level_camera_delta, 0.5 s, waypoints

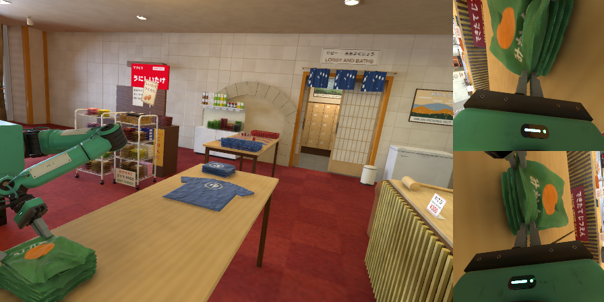R -611 509 644, 77 62 17, 64 -73 -22, 7. L -564 509 770, 70 67 -25, -63 74 22, 7. Base. Camera 593, 2 20 98, 100 -10 0

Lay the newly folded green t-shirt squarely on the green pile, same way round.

R500500500500500500509 L500500500500500500509 B500500500
